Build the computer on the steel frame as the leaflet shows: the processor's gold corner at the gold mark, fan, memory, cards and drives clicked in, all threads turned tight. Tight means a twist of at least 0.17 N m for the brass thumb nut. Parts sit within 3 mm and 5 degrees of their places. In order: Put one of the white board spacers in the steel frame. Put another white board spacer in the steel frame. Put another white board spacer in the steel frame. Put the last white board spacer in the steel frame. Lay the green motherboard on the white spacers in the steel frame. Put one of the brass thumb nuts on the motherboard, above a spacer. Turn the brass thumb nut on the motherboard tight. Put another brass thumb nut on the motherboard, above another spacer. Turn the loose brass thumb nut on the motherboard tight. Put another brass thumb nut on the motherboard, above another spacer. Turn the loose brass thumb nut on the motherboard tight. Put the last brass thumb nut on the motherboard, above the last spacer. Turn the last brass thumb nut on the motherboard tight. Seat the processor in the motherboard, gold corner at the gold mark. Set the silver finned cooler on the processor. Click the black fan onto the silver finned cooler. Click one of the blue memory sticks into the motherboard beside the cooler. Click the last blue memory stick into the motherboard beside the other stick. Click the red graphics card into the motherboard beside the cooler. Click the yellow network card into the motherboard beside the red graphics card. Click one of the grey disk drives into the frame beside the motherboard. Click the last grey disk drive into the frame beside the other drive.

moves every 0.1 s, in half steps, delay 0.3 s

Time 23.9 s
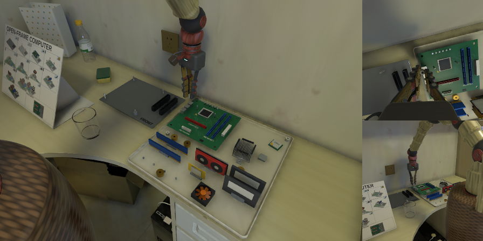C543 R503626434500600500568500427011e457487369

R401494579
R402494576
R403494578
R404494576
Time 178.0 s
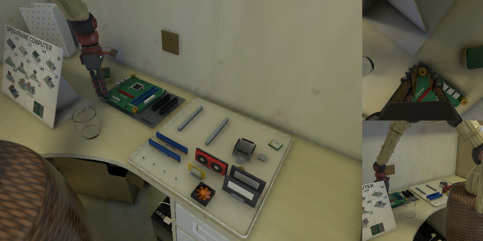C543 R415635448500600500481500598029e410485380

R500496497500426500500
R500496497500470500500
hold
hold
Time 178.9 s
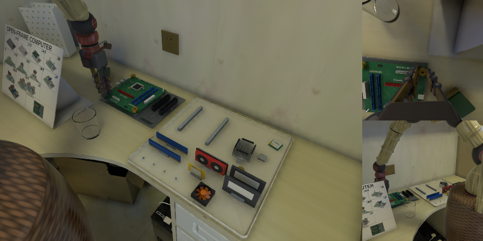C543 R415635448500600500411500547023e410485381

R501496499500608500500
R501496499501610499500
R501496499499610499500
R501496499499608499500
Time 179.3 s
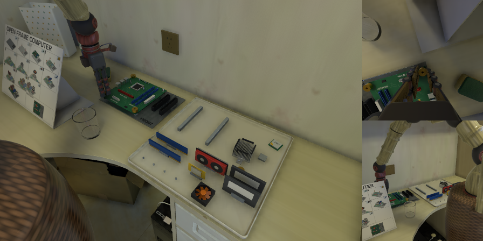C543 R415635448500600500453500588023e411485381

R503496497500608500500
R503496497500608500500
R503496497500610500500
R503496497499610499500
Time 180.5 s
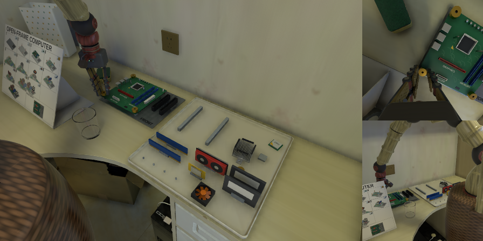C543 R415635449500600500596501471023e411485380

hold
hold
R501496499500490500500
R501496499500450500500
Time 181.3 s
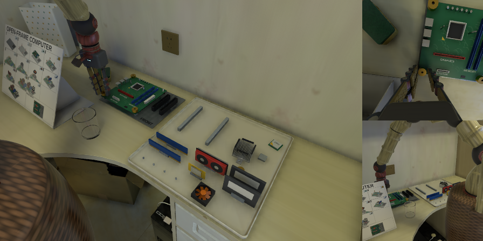C543 R415635448500600500594500465029e411485380

R501496499500376500500
R501496499500376500500
R501496499501376501500
R500496497501376501500
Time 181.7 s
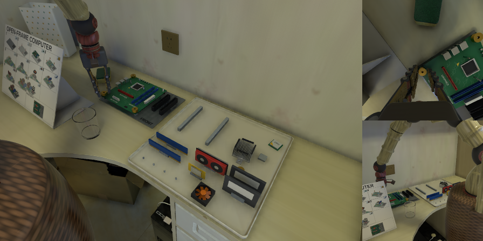C543 R415635448500600500581500559029e411485380

R500496497500376500500
R500496497500376500500
R501498499501376501491
R501498499501376501500
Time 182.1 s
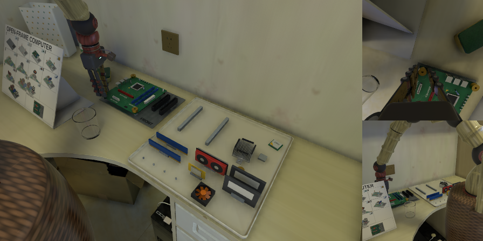C543 R415635448500600500505500600029e410485380

R503498497500384500500
R500496497500424500500
hold
hold
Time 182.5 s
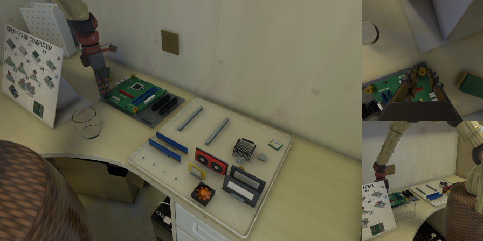C543 R415635449500600500425500566029e410485381

hold
hold
hold
hold
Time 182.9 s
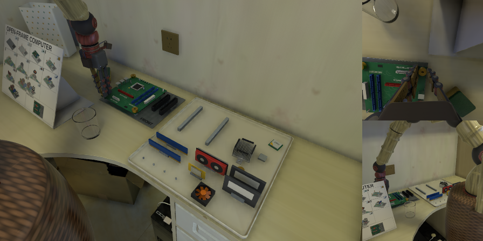C543 R415635449500600500412500548023e410485381

R503496497500548500500
R503496497500598500500
R503496497500622500500
R502496496500624500500
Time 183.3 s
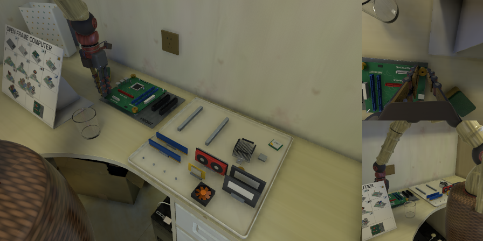C543 R415635449500600500414500550023e410485381

R502496496499624499500
R500498497499624499500
R500498497499624499500
R502498496500626500500
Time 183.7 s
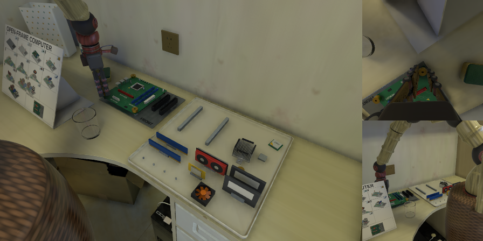C543 R415635448499600500471500596023e411485380

R502498496500626500500
R502498496499624499500
R500498497499624499500
R500498497500624500500
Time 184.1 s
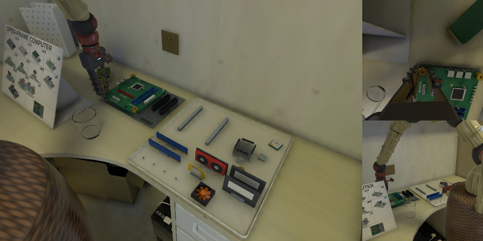C543 R415635448499600500566500575023e411485380

R500498497500624500500
R502498496500616500506
R502498496500574500500
R502498496500530500500
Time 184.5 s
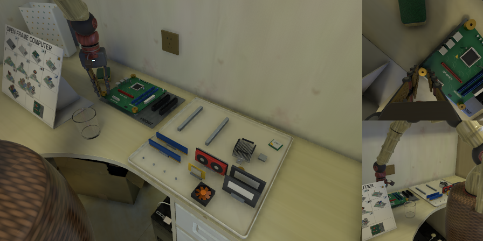C543 R415635448500600500600500495023e411485381

hold
hold
hold
R500494500500490500500
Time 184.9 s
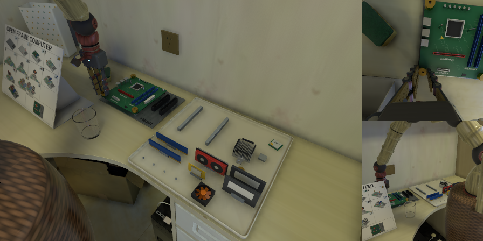C543 R415635448499600500588501452024e411485380

R500494500500450500500
R501494499500404500500
R503496497501380501500
R501496499501376501500
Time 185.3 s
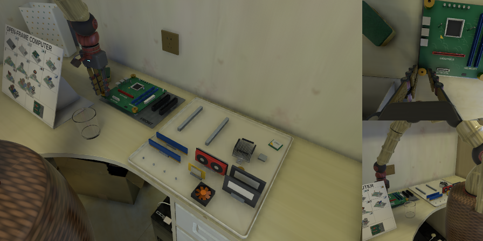C543 R415635448500600500589500455029e411485380

R501496499501376501500
R501496499500376500500
R501496499500376500500
R500496497501376501500
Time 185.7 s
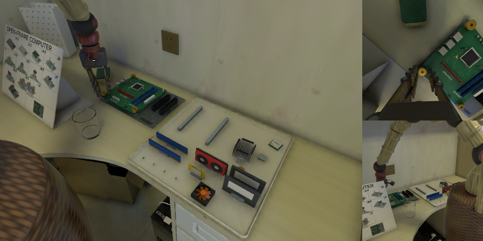C543 R415635448499600500592500540029e411485381

R500496497501376501500
R503496497501376501500
R501496499501376501500
R501496499501376501491
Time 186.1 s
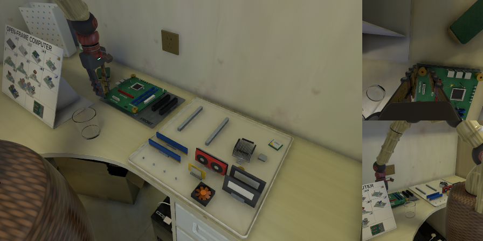C543 R415635448499600500526500597029e411485381

R500498497500376500500
R500498497500384500500
R500498497501424501500
hold
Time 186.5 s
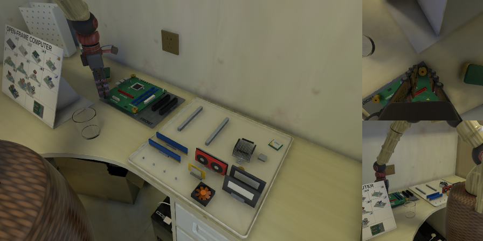C543 R415635449499600500441500581029e411485381

hold
R501496499500500500500
hold
hold
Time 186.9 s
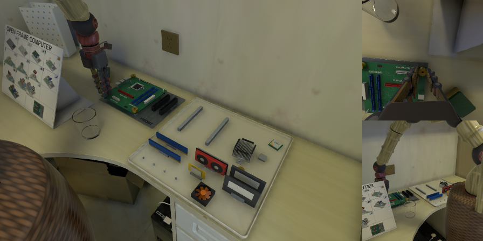C543 R415635449500600500412500547023e411485381

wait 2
R500496497501544499500
R503496497501588499500
R503496497500608500500
R503496497500610500500
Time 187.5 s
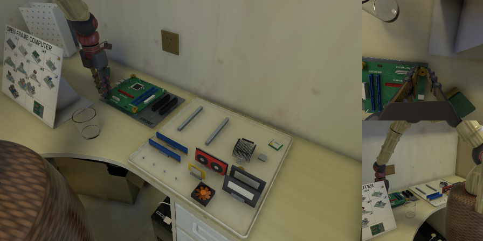C543 R415635449500600500412500547023e411485381

R503496497499610499500
R500496497499610499500
R500496497500610500500
R502496496500608500500
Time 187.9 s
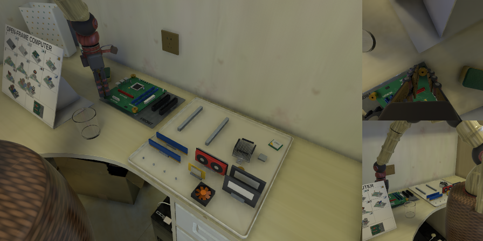C543 R415635448500600500472500596023e411485381

R503496497500608500500
R502496496499610499500
R502496496499610499500
R500494497500608500500
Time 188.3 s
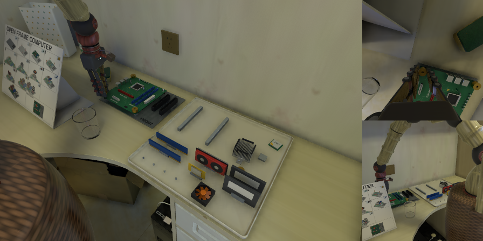C543 R415635448500600500548500588023e411485380

R500494497500610500500
R500494497500610500500
R500494497500610500500
R500494497500602500506
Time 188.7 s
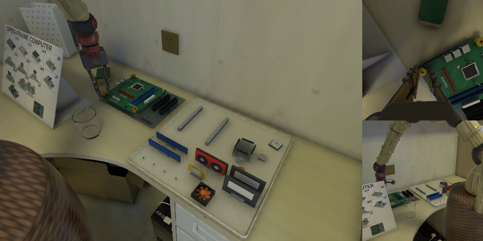C543 R415635448500600500596500528023e411485380

R503494497499564499500
R503494497499526499500
hold
hold
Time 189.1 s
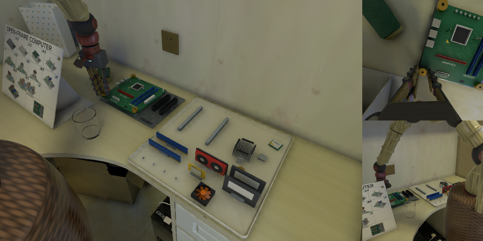C543 R415635448499600500590501456023e411485381

R500496497
R500498497500490500500
R500496497501448501500
R500494497501404501500
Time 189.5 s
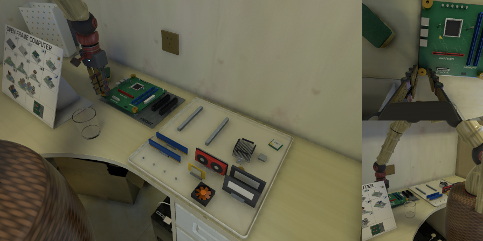C543 R415635448500600500587500451029e411485381

R501494499501382501500
R501496499500376500500
R501498499500376500500
R500496497501376501500
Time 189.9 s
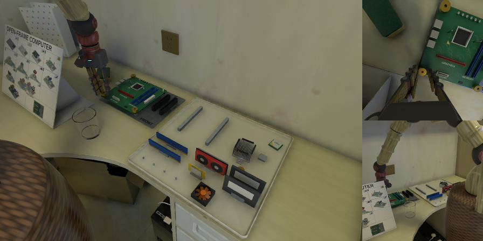C543 R415635448500600500600500495029e411485380

R500496497501376501500
R503496497501376501500
R503496497500376500500
R501496499500376500500
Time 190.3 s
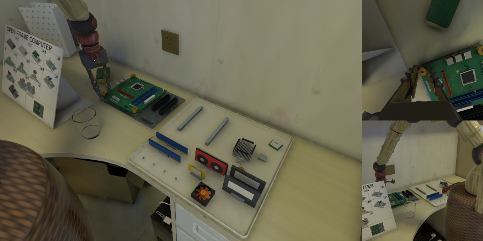C543 R415635448499600500567500575029e411485380

R499496499501374501500
R500498497501376501491
R501496499501376501500
R501496499500384500500
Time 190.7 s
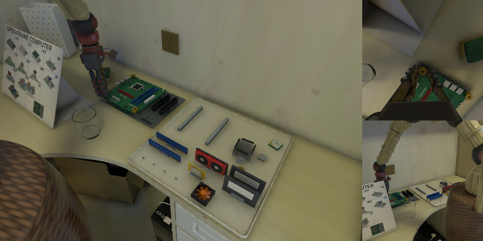C543 R415635449500600500483500599029e411485380

R501496499500426500500
R500498497500470500500
hold
hold
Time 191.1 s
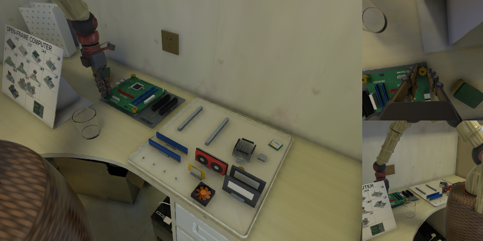C543 R415635449500600500415500553028e410485381

hold
hold
R502496496500550500500
R502498496500600500500
R502498496500624500500
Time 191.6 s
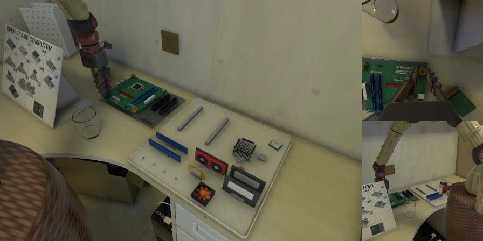C543 R415635449500600500412500548023e410485381

R502498496500624500500
R502498496500624500500
R500498497499624499500
R500498497499624499500
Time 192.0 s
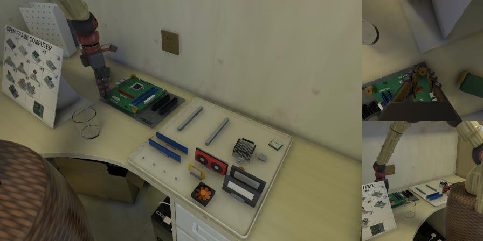C543 R415635449500600500452500588023e411485381

R500498497499624499500
R500498497500624500500
R500498497500624500500
R500498497500624500500
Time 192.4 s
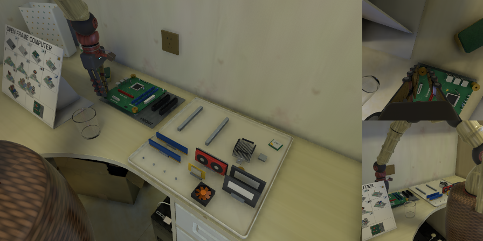C543 R415635448500600500538500592023e411485381

R500498497500624500500
R500498497500624500500
R500498497499616499506
R500498497499576499500
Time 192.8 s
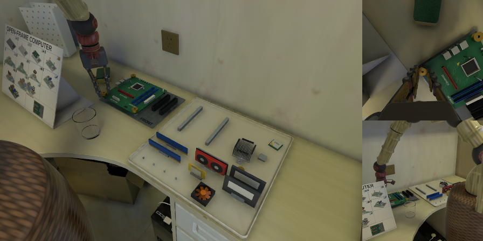C543 R415635448500600500596500528023e411485380

hold
hold
hold
hold
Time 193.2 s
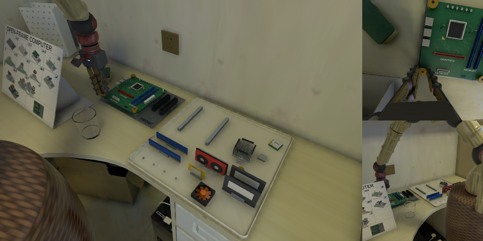C543 R415635448500600500588500452023e410485381

R501494499501492501500
R501494499501450501500
R503494497500406500500
R501496499500382500500
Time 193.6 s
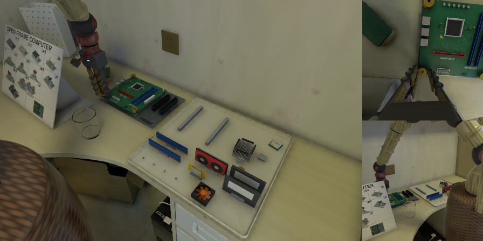C543 R415635448500600500588500453029e410485381

R501496499501376501500
R501498499501374501500
R503496497501376501500
R500496497501376501500
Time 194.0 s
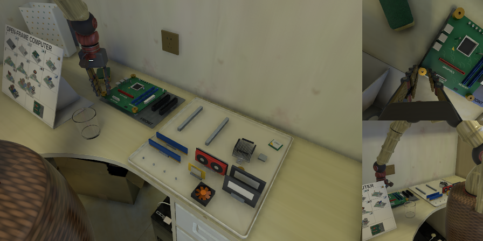C543 R415635448500600500598500517029e411485381

R501496499501376501500
R501496499500376500500
R501496499501376499500
R500496497501374501500
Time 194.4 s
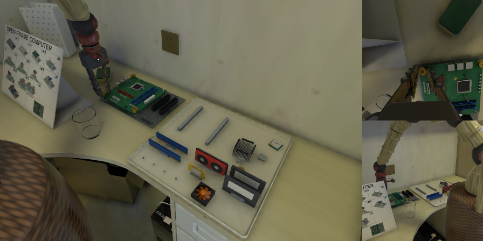C543 R415635448499600500548500588029e411485380

R500496497501376501491
R501498499501376501500
R501498499500384500500
R500498497500426500500
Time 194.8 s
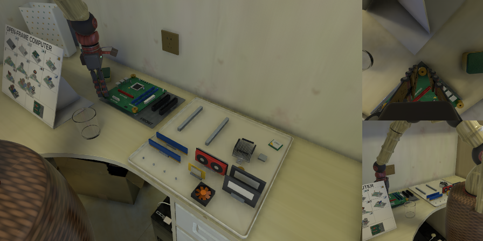C543 R415635448500600500461500592029e411485380

R500496497500470500500
R500496497
hold
hold
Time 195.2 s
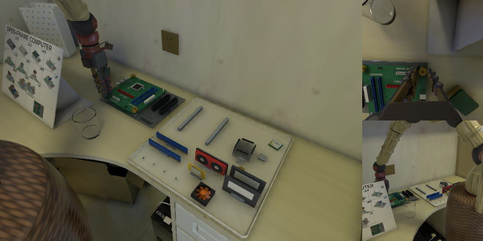C543 R415635449500600500412500548023e410485381

hold
hold
R500496497500546500500
R500496497500592500500
R502496496500614500500
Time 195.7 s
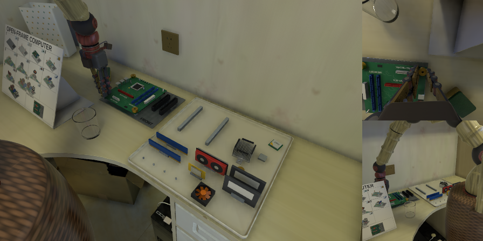C543 R415635449500600500412500547023e410485381

R502496496500614500500
R500496497500614500500
R500496497499614499500
R500496497499614499500
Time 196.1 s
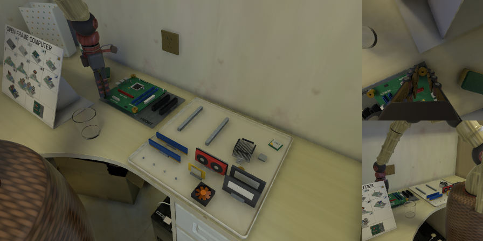C543 R415635449499600500466500594023e411485381

R500496497500614500500
R500496497500614500500
R500496497500614500500
R500496497500614500500
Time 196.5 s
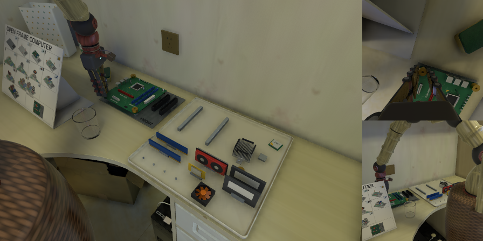C543 R415635448500600500546500589023e411485381

R500496497500606500510
R500494497500568500506
R500494497500528500500
hold
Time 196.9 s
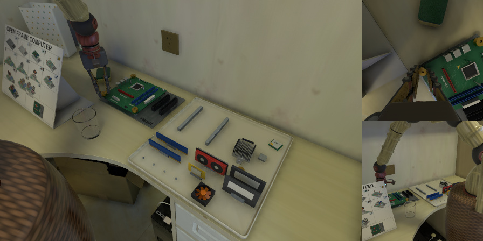C543 R415635448500600500596500529023e411485380

hold
hold
R503498497500492500500
R503498497500460500500
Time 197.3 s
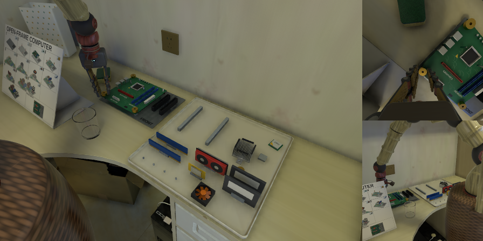C543 R415635448500600500599500516029e410485380

R501496499500426500500
R500494497501408501500
R500494497501404501488
R502496496500404500500
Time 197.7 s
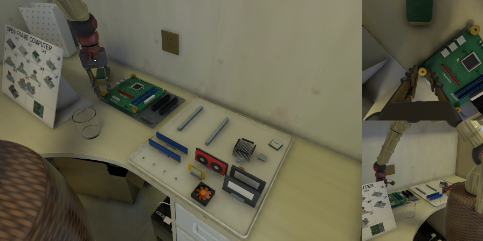C543 R415635448500600500591500542029e411485380

R501498499500410500500
R501498499500442500500
hold
R500496497500496500500
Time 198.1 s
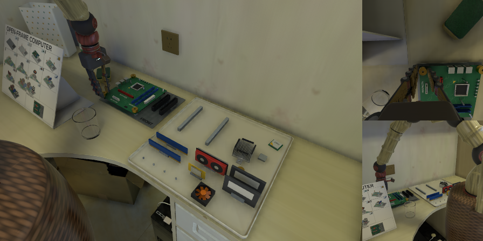C543 R415635448500600500544500590029e410485380

hold
hold
R500496494501502501493
hold
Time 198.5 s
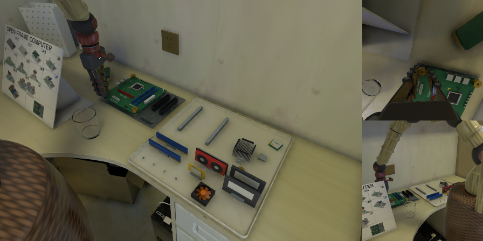C543 R415635449500600500534500594022e410485381

R500496494500500500500
hold
hold
R500496494500546500500
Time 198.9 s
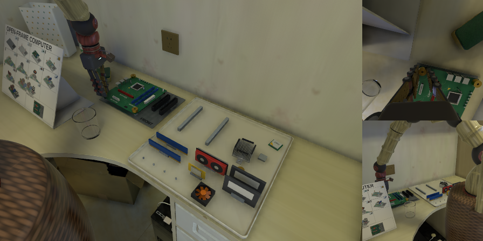C543 R415635449499600501535500594022e411485380

R500496494500586500500
R500496494500588500500
R500496494500568500500
R499496496500558500500
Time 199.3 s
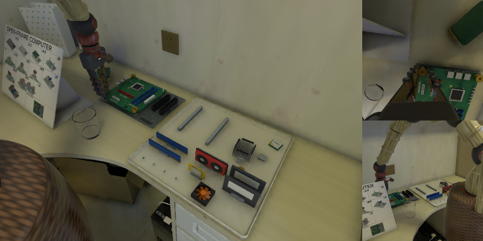C543 R415635449500600501552500585022e411485380

R499496496500552500500
R499496496499536501500
R500496497499516501500
R500496497
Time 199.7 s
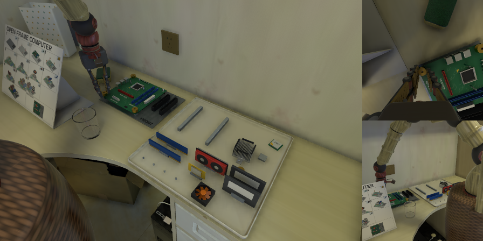C543 R415635448500600501586499552022e410485380

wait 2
R500496497500502500490
hold
R500496497500508500500
R500496497500522500500
R500496497500524500500
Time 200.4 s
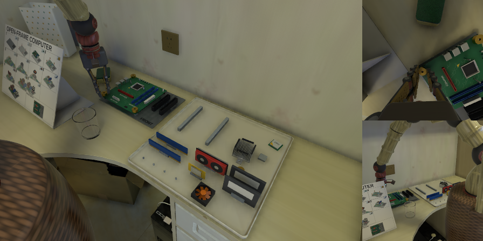C543 R415635448500600500590500543022e410485380

R500496497501516501500
hold
hold
R500496497500502500510
